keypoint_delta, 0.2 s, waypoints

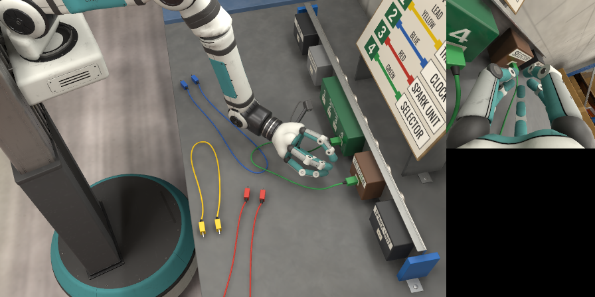R 193 932 642, 79 14 -59, -60 1 -80, 25, tips 0 -20 146, 19 -6 146, 12 16 147, -12 18 147, -19 -6 146. Base. Camera 1016, -6 80 60, 100 7 0

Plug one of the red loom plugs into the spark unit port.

R493446487478594531476590520t500500500i500500500m500500500r500499500l500500500 B500501500
